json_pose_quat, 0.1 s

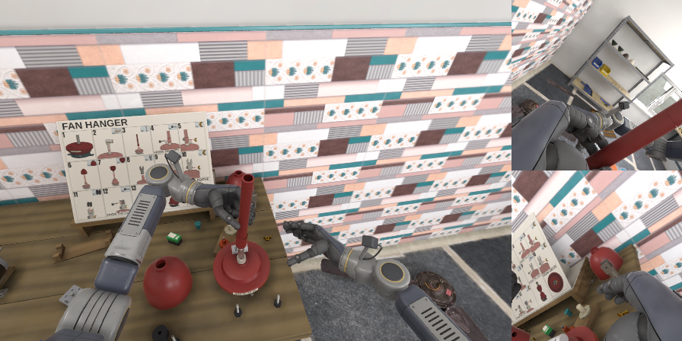R 508 -89 861, 3 98 -21, 100 -3 0, 96, tips 15 -12 123, 21 106 124, 4 106 125, -13 107 122, -28 104 102. L 475 29 984, -81 -55 -19, -57 82 3, 16, tips 15 -28 125, 24 -59 125, 6 -60 125, -10 -43 56, -22 -42 50. Base. Head 0 36. Camera 121 0 1378, 81 0 -59, 0 -100 0
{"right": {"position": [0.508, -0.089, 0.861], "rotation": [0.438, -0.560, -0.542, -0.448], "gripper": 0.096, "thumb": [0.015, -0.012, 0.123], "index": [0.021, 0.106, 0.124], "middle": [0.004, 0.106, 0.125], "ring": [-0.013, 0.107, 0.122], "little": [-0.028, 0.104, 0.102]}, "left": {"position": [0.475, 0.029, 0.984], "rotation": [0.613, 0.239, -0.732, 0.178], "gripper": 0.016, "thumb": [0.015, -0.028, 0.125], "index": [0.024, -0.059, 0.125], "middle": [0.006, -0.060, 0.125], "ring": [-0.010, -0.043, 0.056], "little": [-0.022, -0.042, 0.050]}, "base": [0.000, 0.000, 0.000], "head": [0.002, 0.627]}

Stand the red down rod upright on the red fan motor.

{"left": {"position": [0.473, 0.028, 0.979], "rotation": [0.609, 0.238, -0.736, 0.173], "gripper": 0.001, "thumb": [0.019, -0.053, 0.117], "index": [0.022, -0.046, 0.120], "middle": [0.006, -0.052, 0.122], "ring": [-0.010, -0.044, 0.055]}}
